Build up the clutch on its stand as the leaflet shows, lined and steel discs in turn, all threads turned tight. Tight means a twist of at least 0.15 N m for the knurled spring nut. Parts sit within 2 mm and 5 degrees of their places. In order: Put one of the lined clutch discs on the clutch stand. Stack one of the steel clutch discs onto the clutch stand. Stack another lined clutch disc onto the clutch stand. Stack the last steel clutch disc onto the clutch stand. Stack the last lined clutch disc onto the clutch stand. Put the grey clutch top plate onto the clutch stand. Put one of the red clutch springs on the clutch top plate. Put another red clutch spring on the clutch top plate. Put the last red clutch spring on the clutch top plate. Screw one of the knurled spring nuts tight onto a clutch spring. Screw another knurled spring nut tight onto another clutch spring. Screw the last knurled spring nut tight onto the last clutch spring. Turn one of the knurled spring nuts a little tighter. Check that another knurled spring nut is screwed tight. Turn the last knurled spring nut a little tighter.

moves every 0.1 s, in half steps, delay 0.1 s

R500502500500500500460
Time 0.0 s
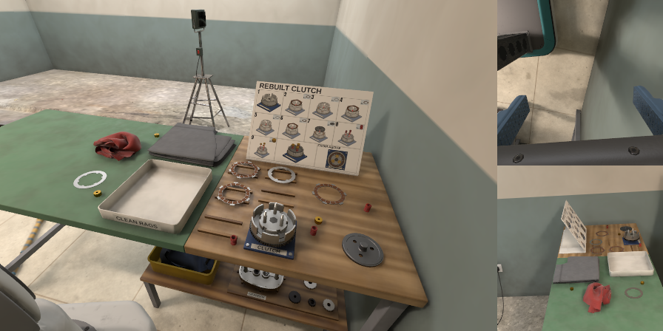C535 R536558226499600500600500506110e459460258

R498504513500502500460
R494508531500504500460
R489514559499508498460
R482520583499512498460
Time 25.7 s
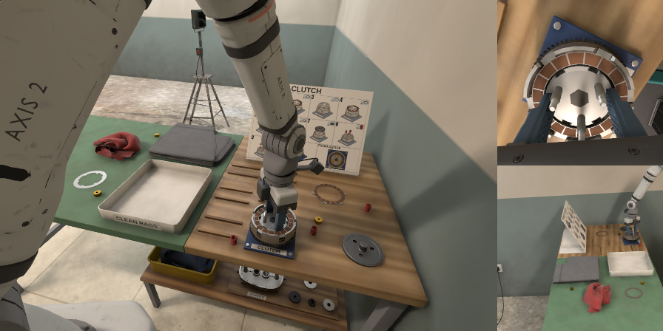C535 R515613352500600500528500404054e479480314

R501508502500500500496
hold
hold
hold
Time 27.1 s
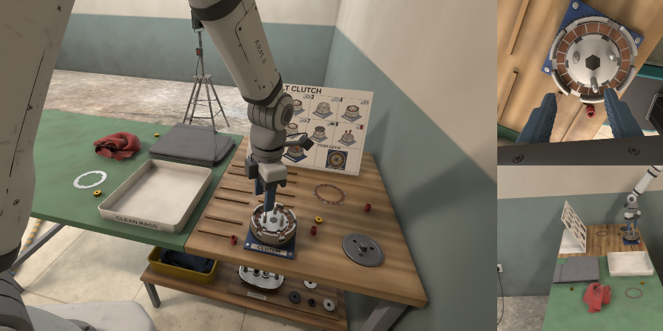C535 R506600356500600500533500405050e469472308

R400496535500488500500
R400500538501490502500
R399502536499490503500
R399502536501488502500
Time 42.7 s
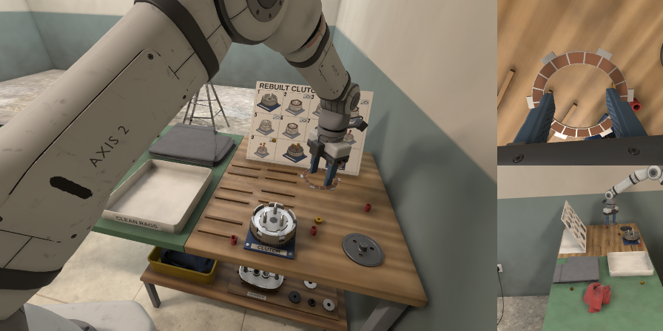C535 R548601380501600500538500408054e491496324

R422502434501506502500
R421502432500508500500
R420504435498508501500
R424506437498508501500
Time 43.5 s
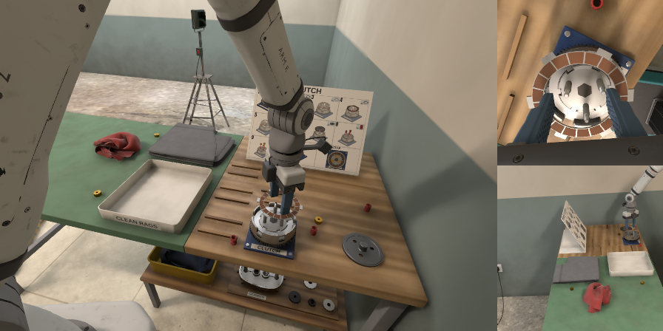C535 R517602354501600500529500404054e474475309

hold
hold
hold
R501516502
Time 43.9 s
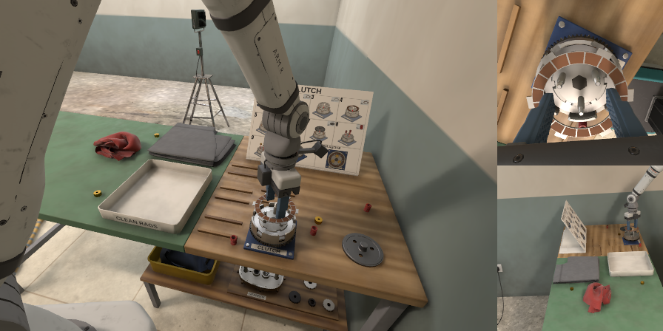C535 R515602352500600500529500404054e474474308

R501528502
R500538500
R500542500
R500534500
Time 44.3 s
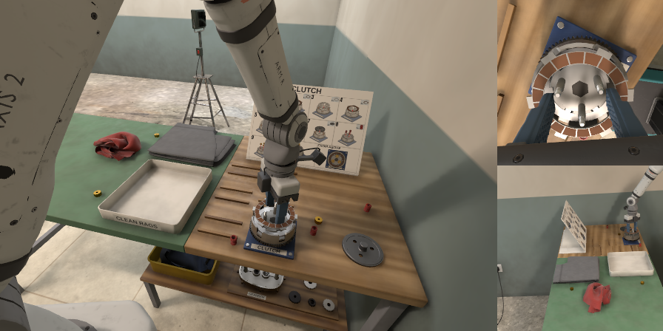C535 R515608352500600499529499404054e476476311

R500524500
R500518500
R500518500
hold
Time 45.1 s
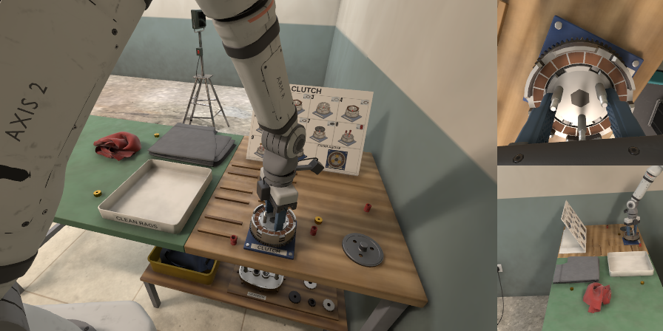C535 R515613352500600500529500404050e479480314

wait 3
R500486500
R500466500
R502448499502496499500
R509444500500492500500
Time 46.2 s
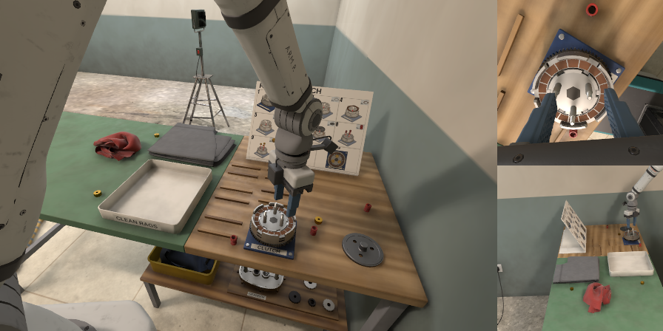C535 R523600351500600500540500408050e476475307

R607498482500468500500
R608502481499466498500
R607508479499466498500
R606516480499466498500
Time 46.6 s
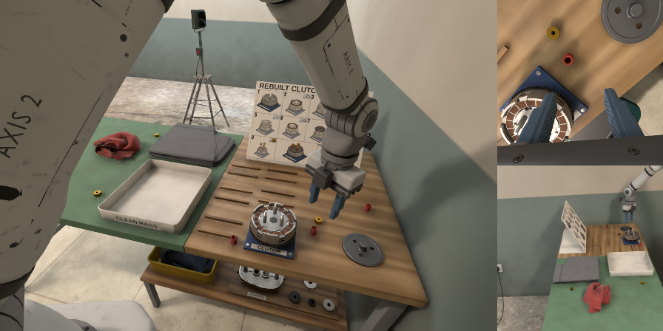C535 R545598347500600500561501421050e488481305

R598532482499468498500
R588548485499468498500
R565566489500470500500
R544574492500472500500
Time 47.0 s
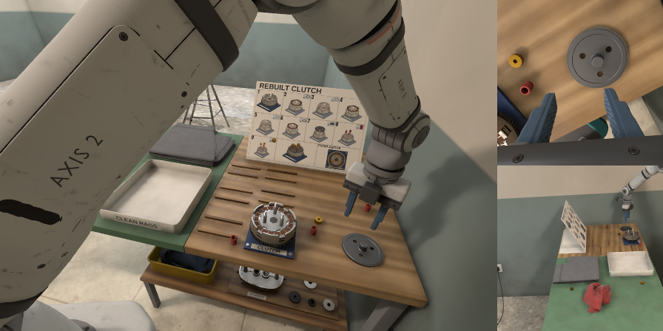C535 R566604343500600500578500438050e501492306

R523564496501482497500
R509544500501492497500
R500524500
hold
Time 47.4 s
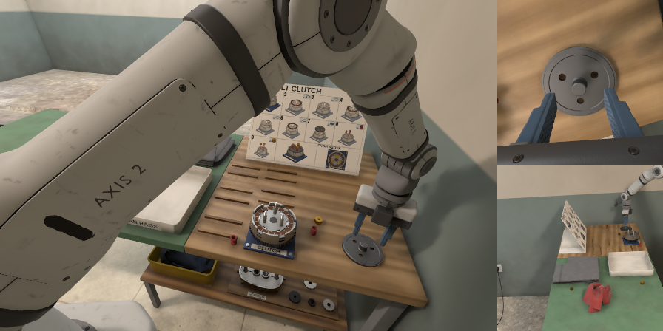C535 R572617342500600500586500450050e508502307

hold
hold
R496512497500500500482
R494522494
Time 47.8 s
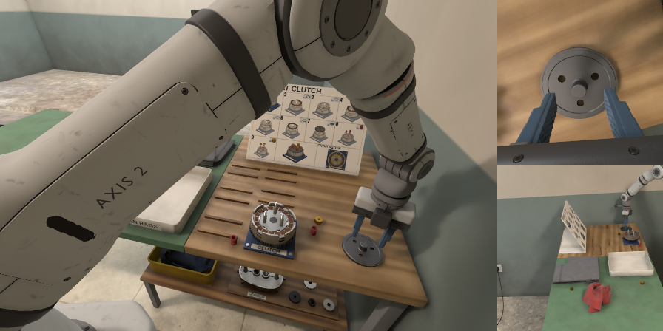C535 R572618342500600500586500450050e509502308

R494530494
R495532496
R498528497
R499522498
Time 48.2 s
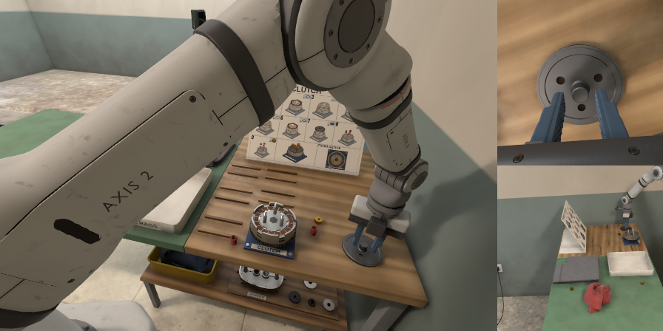C535 R571624341500600500586500450032e510504308

hold
hold
hold
R500502500
R500502500500498500468
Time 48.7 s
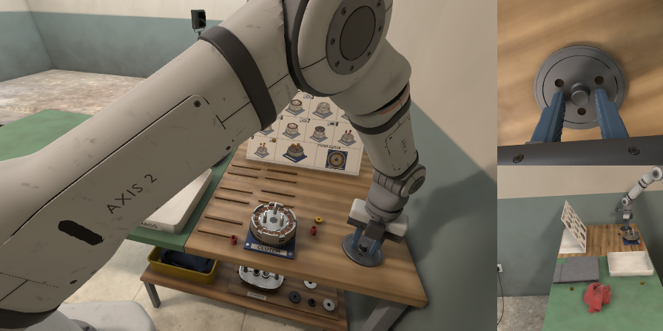C535 R571626341500600500586500450032e511505308

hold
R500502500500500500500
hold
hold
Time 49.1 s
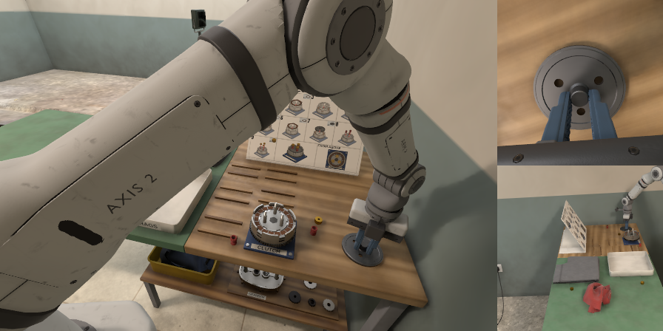C535 R571626341500600500587500450018e511505308

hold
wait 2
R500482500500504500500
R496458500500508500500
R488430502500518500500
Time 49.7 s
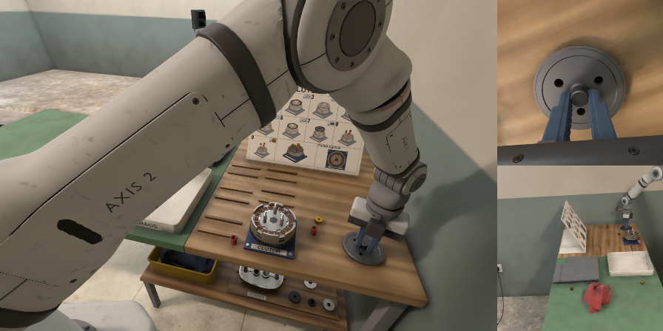C535 R571623341500600500586500449017e510505308

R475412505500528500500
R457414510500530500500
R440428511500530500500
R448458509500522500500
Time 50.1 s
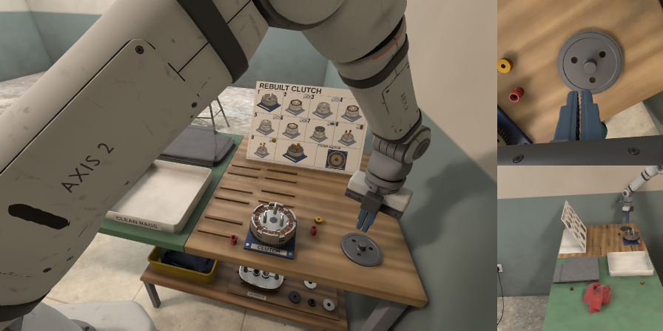C535 R564606343501600500574500433000e502493306

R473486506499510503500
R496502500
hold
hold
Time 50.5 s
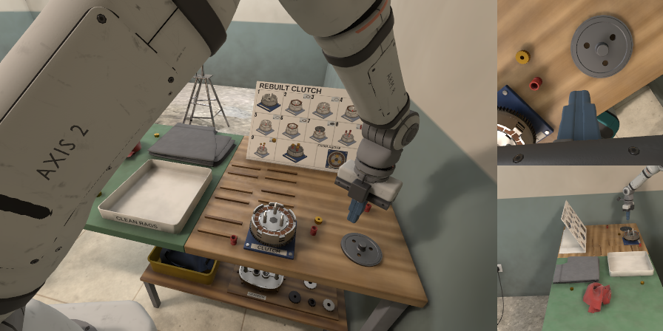C535 R559602343500600500569500428000e496487305

R509510500500496500536
R522524499500492500500
R537540496500486500500
R545548495500482500500
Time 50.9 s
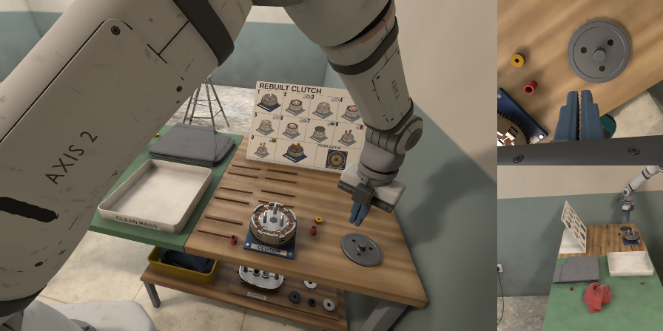C535 R562605343500600500572500431007e498489306

R544554496500482500500
R535552497501482497500
R520542498501488497500
R509528500500494500500
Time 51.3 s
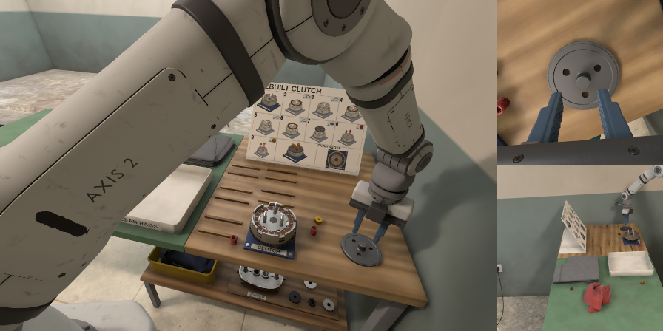C535 R570615342500600500581500441036e506499307

R502516499500496500500
R500506500
hold
hold
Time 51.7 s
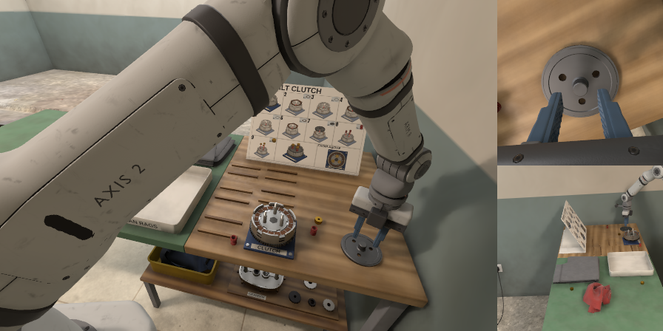C535 R571618342500600500582500443036e508501308

R499520498500500500496
R497538495500498500500
R497542495
R498532497
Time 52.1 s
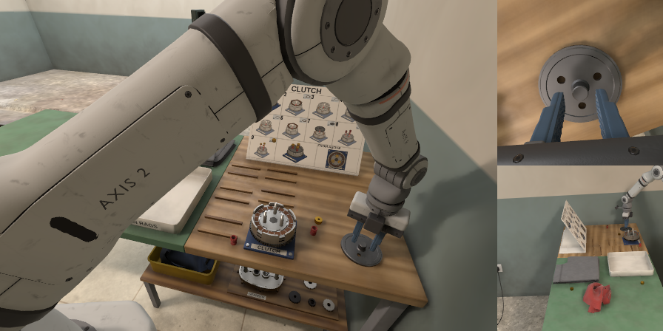C535 R571623342500600500582500443032e509503308

R499518498
hold
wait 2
R498502501500500500468
hold
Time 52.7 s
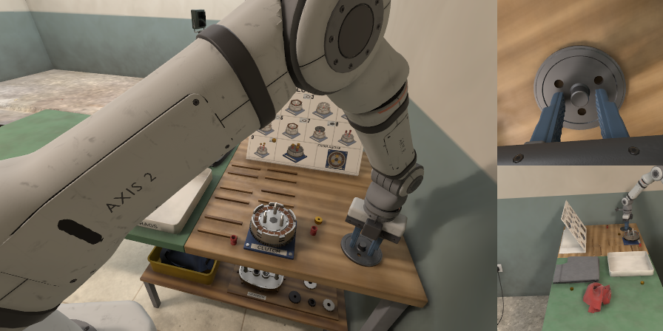C535 R570626341500600500582500443032e510505309

R500502500
hold
hold
hold
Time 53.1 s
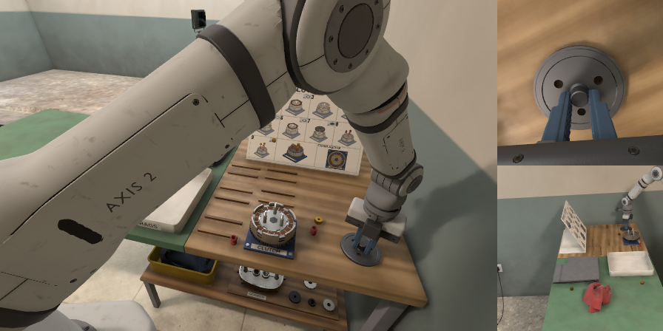C535 R570626341500600500582500443017e510505309

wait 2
R498482501500504500500
R497458502500508500500
R488430502500516500500
R477412504500524500500
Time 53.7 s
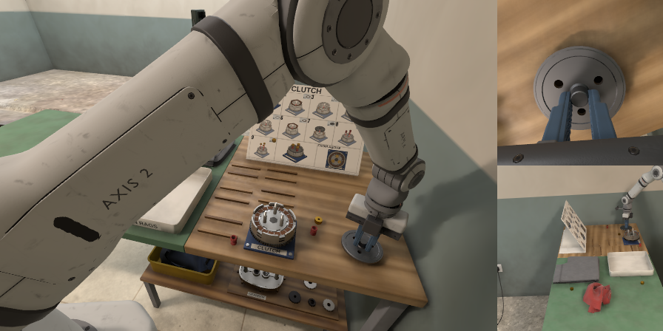C535 R570622342500600500581500441017e509502308

R461412508500526500500
R441426510501526502500
R423446513501528502500
R409462518500530500500
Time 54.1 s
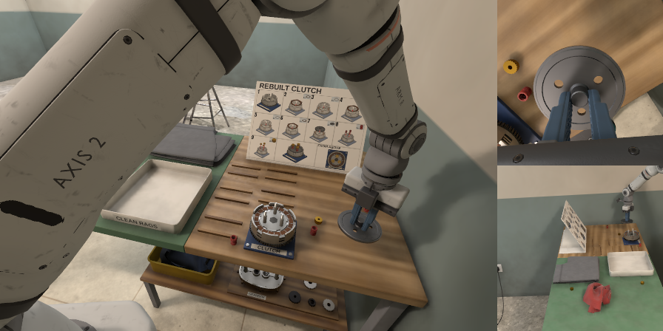C535 R562604343500600500569500427017e498489305

R399480520500530500500
R394492520501530502500
R394500520501528502500
R395502522499528503500
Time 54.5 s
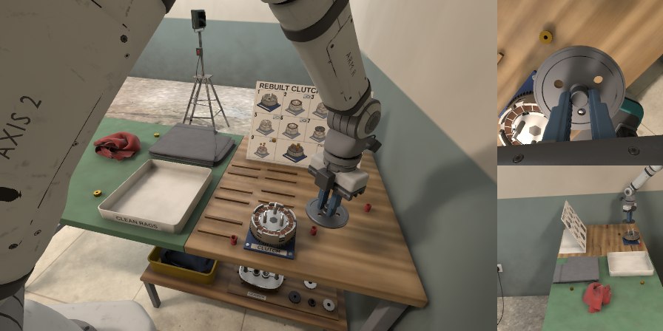C535 R541598347501600500551500414017e485479305

R399506520498528501500
R409508518500526500500
R433510512501518502500
R458510507501508502500
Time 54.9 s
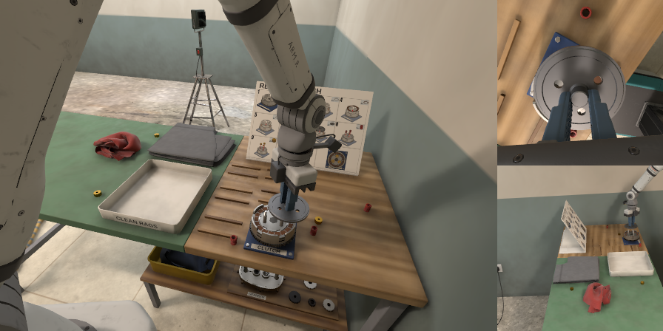C535 R520599351501600500532499405017e474474307

R481510504
hold
hold
hold
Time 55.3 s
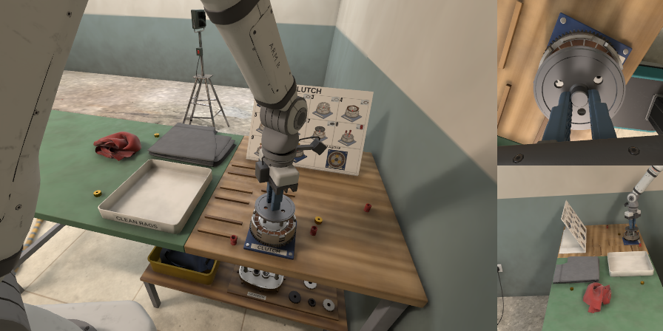C535 R514600352500600500529500404017e472473307

R502510499500502500500
R502518499500504500500
R500524500
R500524500
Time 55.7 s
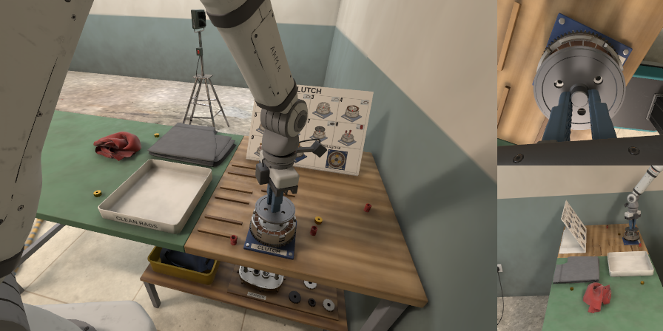C535 R514602352500600500527500404017e473474308

R500524500
R500524500
R500524500
R500524500
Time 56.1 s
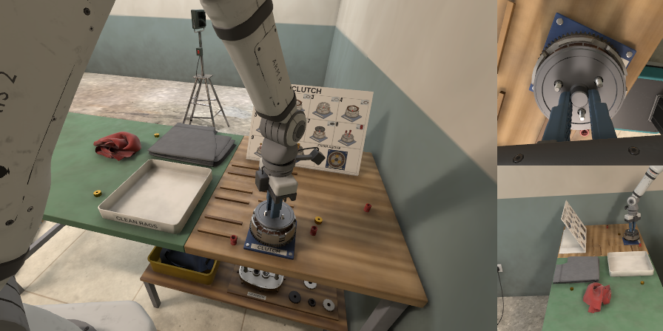C535 R514607352500600500527500404017e475476311

R500522500
R500520500
R500512500
hold
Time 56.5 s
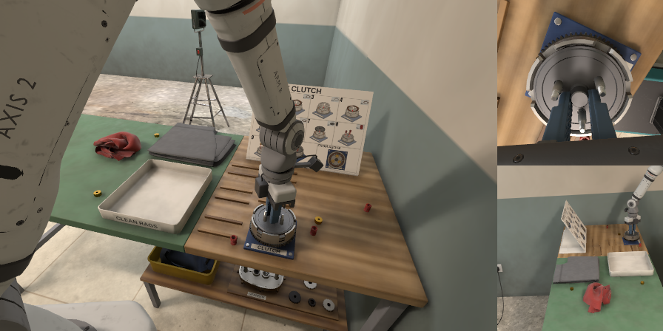C535 R514611352500600500527500404017e477478313

hold
R500506500500500500511
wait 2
R500506500
hold
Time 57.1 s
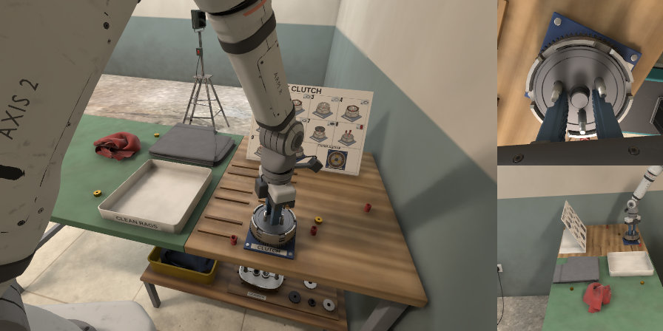C535 R514612352500600500527500404028e477478313

hold
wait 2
R500482500
R500464500
R503452501
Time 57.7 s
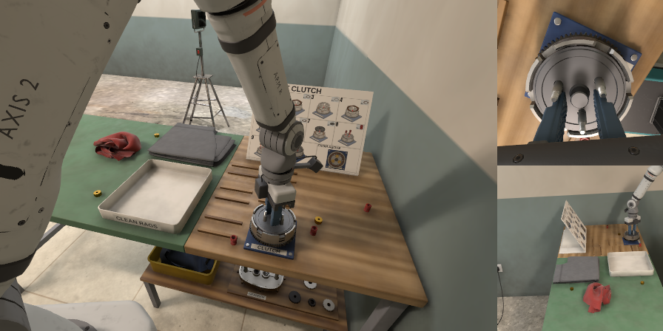C535 R514611352500600500527500404028e477478312

R514454504
R540462514500498500500
R567474522500496500500
R587486529500494500500
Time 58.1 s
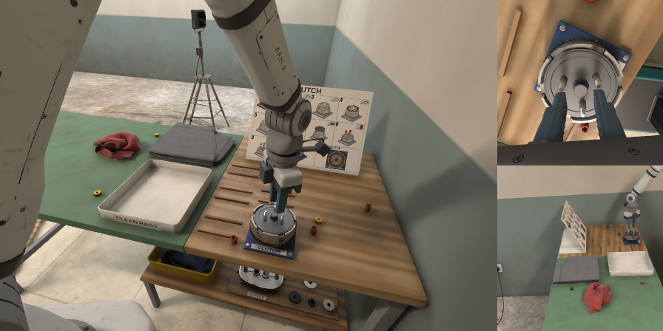C535 R518601354500600500528500404028e474474308

R597492531500494500500
R600496531500496500500
R598500532500496500500
R599502534499494498500
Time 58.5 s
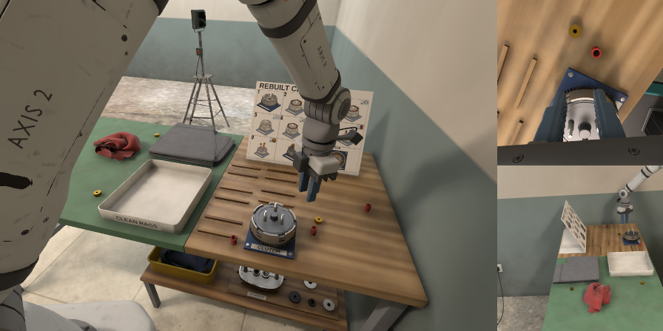C535 R538598360500600500531500405028e484482312

R599504534501494497500
R600504531502496499500
R600504531500496500500
R599510534500494500500
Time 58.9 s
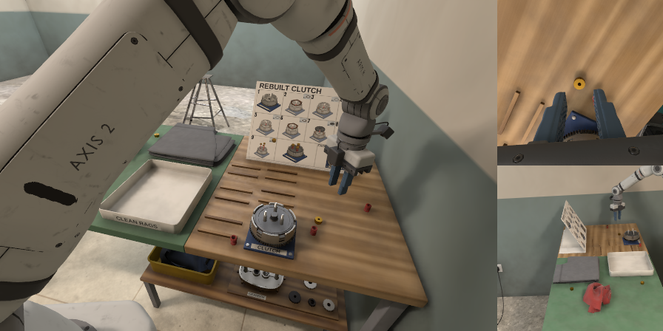C535 R559598367500600500535500406028e496495317

R596520533501494497500
R591536532501494497500
R585550528
R565568521502496499500
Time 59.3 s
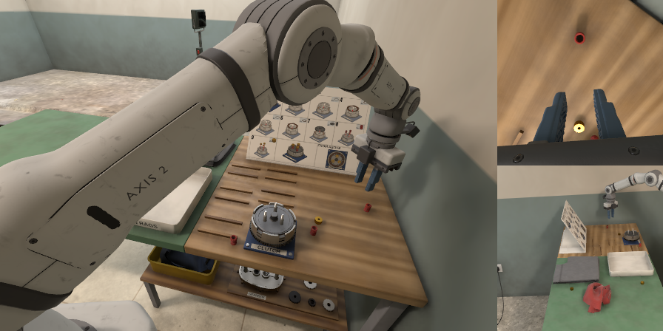C535 R580602374500600500539500408028e508516322

R543574515502494499500
R523560508
R509542504
R503520501
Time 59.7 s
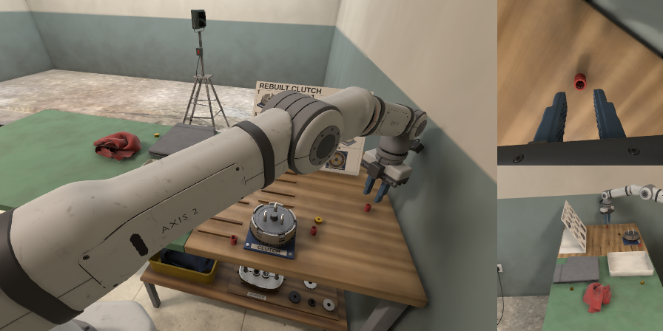C535 R590616377499600500542500409028e515540325

hold
R501502502
hold
R500502500
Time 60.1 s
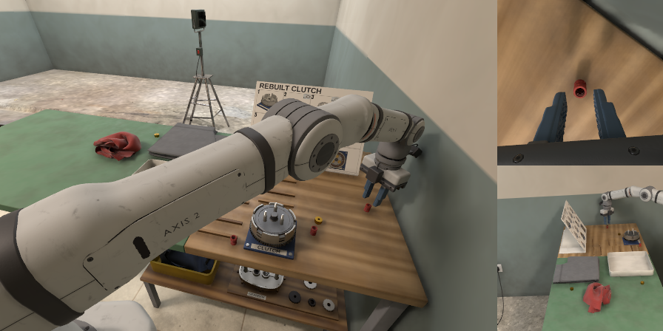C535 R590618377500600500542500409028e516541325

R500502500500500500504
R499516498
R497532499
R497536499
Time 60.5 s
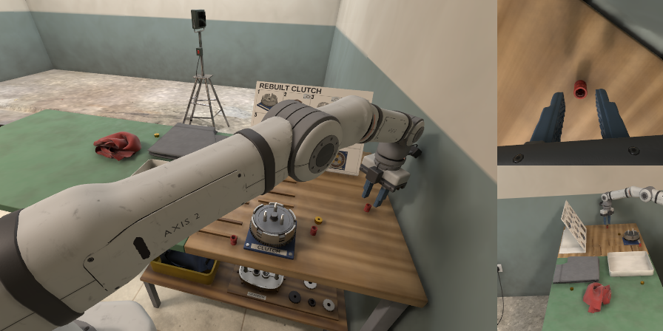C535 R590619377500600500542500409032e516542325

R500530500
R500518500
hold
hold
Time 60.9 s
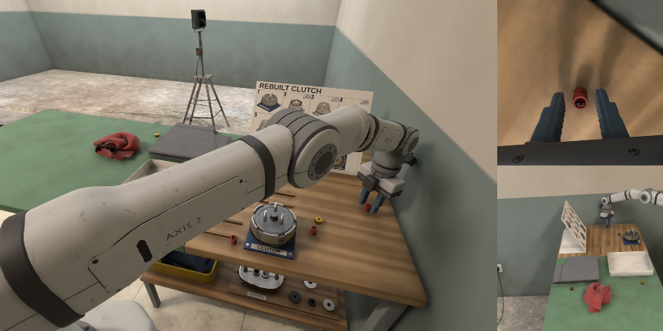C535 R590625377500600500542500409032e516545325

hold
hold
R500502500500500500468
hold
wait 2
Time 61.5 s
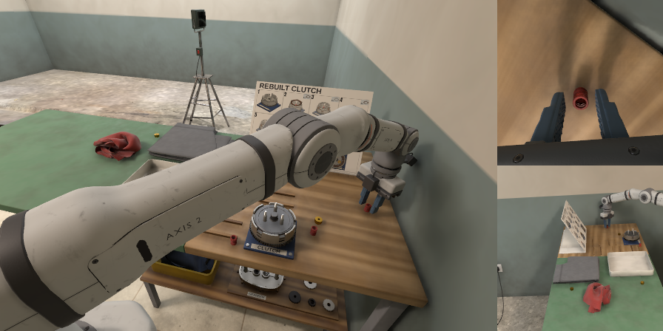C535 R590625377500600500542500409027e516545325

hold
hold
hold
hold
R499482498
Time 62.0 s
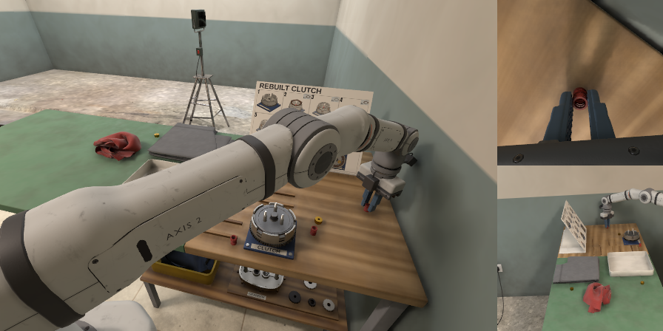C535 R590625377500600500542500409015e516545325

R496458497
R485428494500498500500
R472412491500494500500
R453410485500494500500
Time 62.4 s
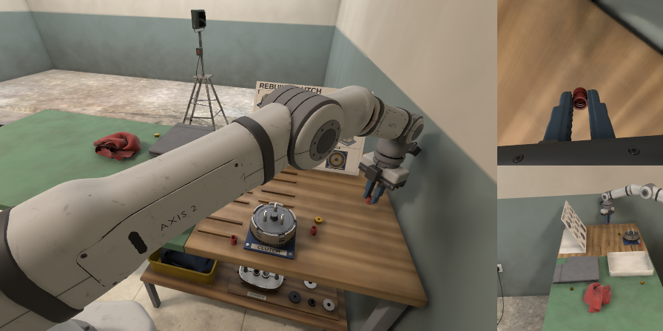C535 R588614377500600500543500410015e515536324

R433424478500494500500
R414446473498494501500
R402466468498496501500
R398484465498496501500
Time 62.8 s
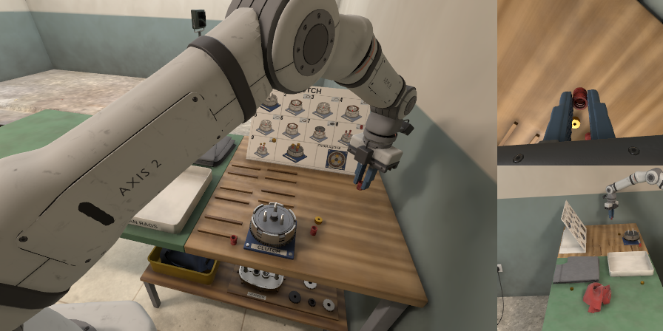C535 R572599372501600500547500412015e505509320

R397494463499494503500
R395500464499494503500
R396502466500494500500
R395504467
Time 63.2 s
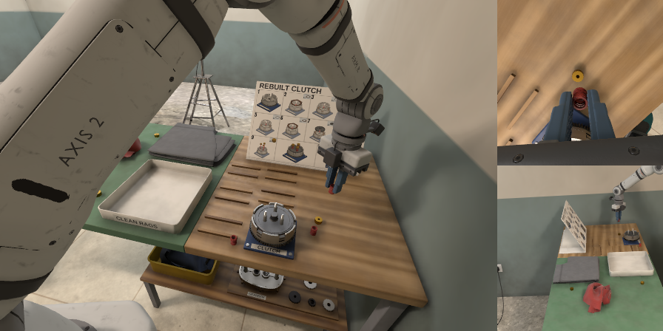C535 R550597364500600500550500414015e492490315

R395504464499496503500
R395504464499494503500
R398504465498494501500
R402504468500494500500
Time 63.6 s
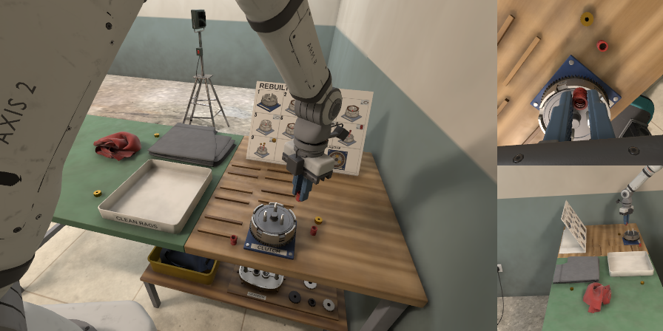C535 R528598357500600500554500416015e480478310

R410506470
R433510478
R458512487499498503500
R483510494
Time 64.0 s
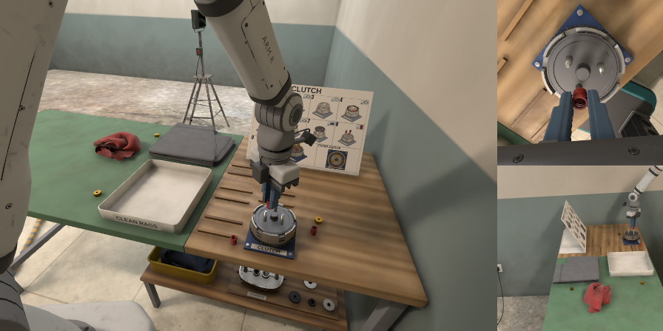C535 R511599351501600500555500417015e470471306

hold
R500502500
hold
R500504500
R500512500
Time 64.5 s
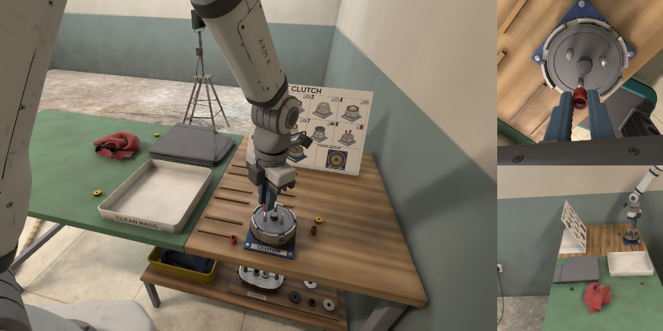C535 R510600351500600500556500417015e469471306

R500520500
R500528500
R500530500
R500530500
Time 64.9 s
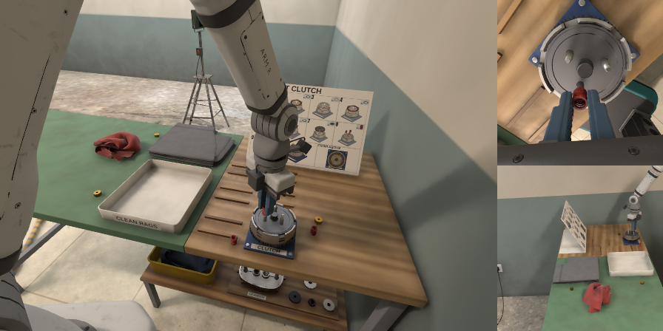C535 R510604351500600500556500417015e471473308

R500528500
R501524502
R500518500
R500512500
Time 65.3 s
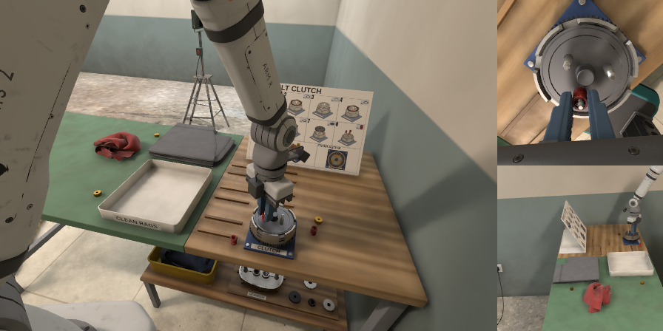C535 R510609351500600500556500417015e474475311

hold
hold
R500506500500500500510
R500506500500500500508
hold
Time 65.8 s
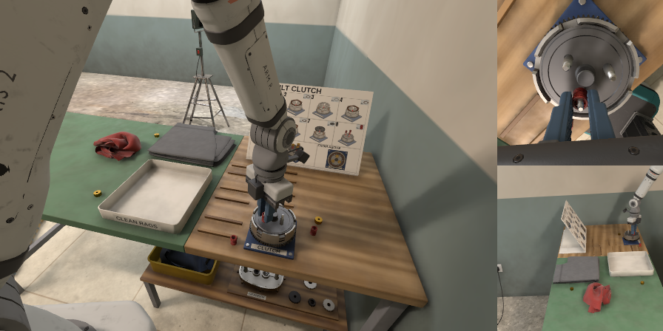C535 R510609351500600500556500417018e474476311

hold
hold
hold
R500482500
R502462499
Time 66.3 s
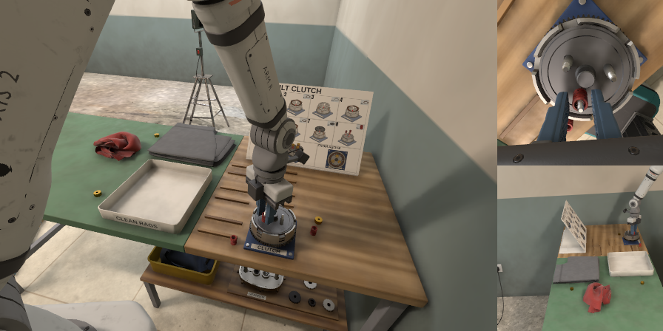C535 R510610351500600500556500417023e474476311

R512454500500498500500
R529456502500494500500
R561470507500490500500
R587482509500488500500
